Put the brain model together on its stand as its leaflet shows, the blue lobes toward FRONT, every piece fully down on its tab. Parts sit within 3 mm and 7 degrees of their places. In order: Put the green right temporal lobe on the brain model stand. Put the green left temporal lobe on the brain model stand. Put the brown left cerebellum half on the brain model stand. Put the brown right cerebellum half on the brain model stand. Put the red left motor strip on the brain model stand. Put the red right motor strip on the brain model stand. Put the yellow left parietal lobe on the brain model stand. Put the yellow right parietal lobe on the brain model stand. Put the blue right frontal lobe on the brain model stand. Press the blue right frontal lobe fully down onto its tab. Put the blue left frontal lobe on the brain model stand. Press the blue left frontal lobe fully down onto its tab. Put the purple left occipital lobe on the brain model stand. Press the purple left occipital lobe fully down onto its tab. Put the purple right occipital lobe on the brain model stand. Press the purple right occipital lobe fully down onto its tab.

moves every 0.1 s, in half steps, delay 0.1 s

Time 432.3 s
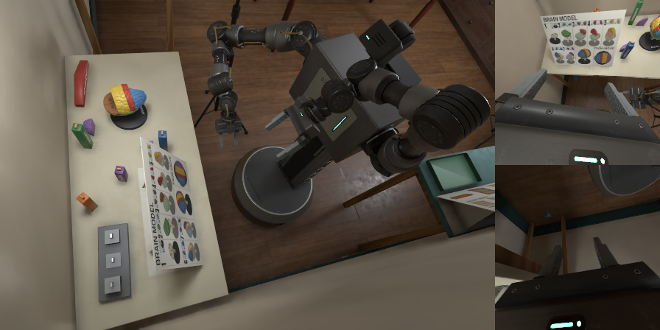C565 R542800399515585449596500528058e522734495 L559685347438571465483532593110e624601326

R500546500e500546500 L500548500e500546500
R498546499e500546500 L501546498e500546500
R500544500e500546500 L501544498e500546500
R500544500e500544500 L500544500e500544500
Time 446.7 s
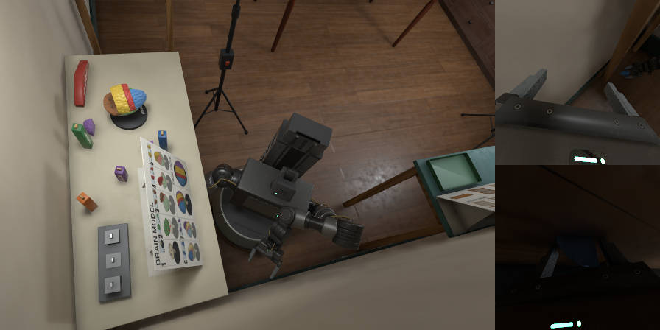C565 R487988260542585469560500580078e480890327 L586834267476571433427532560110e651752295

hold
R500500500500498500496
hold
R502500499500500500496
hold
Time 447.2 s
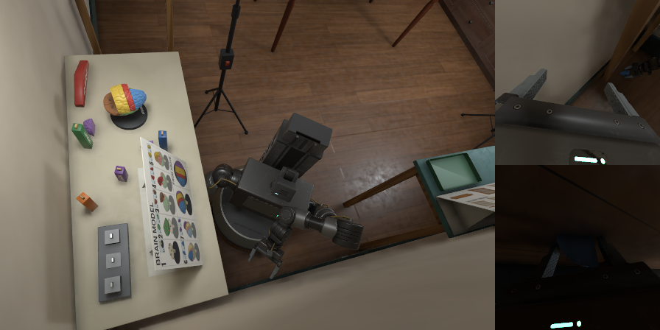C565 R487988260543585469559500581074e480890326 L586834267476571433427532560110e651752295

R500500500500500500496
hold
R500498500500500500496
hold
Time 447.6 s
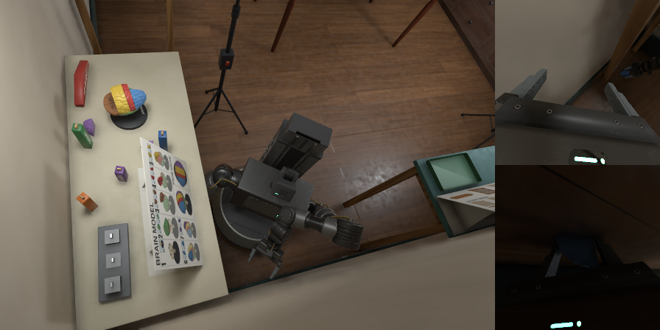C565 R487988260543585469559500581062e480890327 L586834267476571433427532560110e651752295

R501500502500500500496
R500500500
R500500500500500500496
hold
